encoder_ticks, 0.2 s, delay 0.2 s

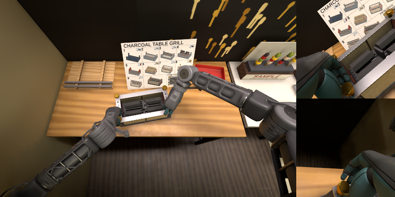R joints 67 31 -92 74 113 -81 -109, 463 -118 131, -2 2 -100, -82 57 3, 33, tips 15 23 124, 24 70 125, 6 71 126, -10 40 66. L joints 0 37 -39 127 -2 -77 55, 408 154 131, 3 -1 -100, -100 -6 -2, 32, tips 15 -24 124, 23 -70 125, 6 -70 125, -10 -41 66. Torso joints 723. Base. Head 1 66. Camera 219 1 824, 40 0 -91, 1 -100 0
2815,2400,997,2892,3339,1129,810,33,15,23,124,24,70,125,6,71,126,-10,40,66,2054,2468,1603,3491,2022,1168,2675,32,15,-24,124,23,-70,125,6,-70,125,-10,-41,66,723,0,0,2048,2055,2800

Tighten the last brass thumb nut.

2857,2265,930,2799,3244,931,477,33,15,22,124,24,70,125,6,71,126,-10,41,65,2059,2238,1606,3400,1762,872,2924,32,16,-24,124,23,-70,125,6,-70,125,-10,-41,66,724,0,0,2048,2056,2800
